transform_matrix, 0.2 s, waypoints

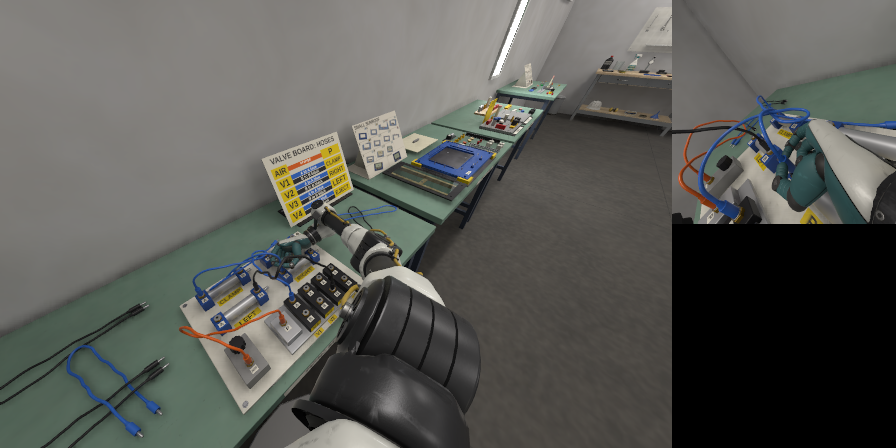R 385 -418 76, -20 92 -34, 98 22 1, 1, tips 19 35 105, 19 58 108, 6 45 63, -10 44 56, -22 42 51. Base. Head -64 40. Camera 30 -79 662, 32 -69 -65, -90 -43 1
matrix: -0.086 0.976 -0.200 0.385 0.330 0.217 0.919 -0.418 0.940 0.013 -0.341 0.076; gripper: 0.001; thumb: 0.019 0.035 0.105; index: 0.019 0.058 0.108; middle: 0.006 0.045 0.063; ring: -0.010 0.044 0.056; little: -0.022 0.042 0.051
base: 0.000 0.000 0.000
head: -1.125 0.706

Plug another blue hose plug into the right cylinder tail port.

matrix: -0.075 0.977 -0.202 0.381 0.332 0.215 0.918 -0.420 0.940 0.002 -0.340 0.067; gripper: 0.000; thumb: 0.020 0.055 0.092; index: 0.023 0.036 0.093; middle: 0.006 0.045 0.062; ring: -0.010 0.043 0.056; little: -0.021 0.042 0.051
